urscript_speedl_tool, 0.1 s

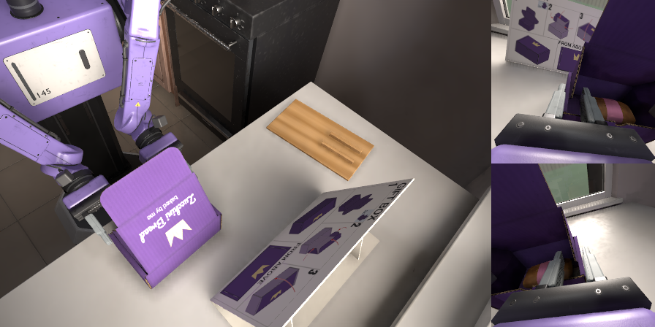R -228 712 291, 66 25 -70, -74 5 -68, 36. L -91 714 425, 68 26 -69, -70 -4 -71, 30. Base. Camera 828, 6 83 56, 100 -7 0

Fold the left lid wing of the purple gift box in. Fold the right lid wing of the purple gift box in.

speedl(in_tool([0.002, -0.002, -0.027, 0.00, 0.00, 0.00]), a=5) # right
rq_move(156) # right
speedl(in_tool([-0.001, 0.000, -0.033, 0.00, 0.00, 0.00]), a=5) # left
rq_move(173) # left
set_base([0.000, 0.000, 0.00])
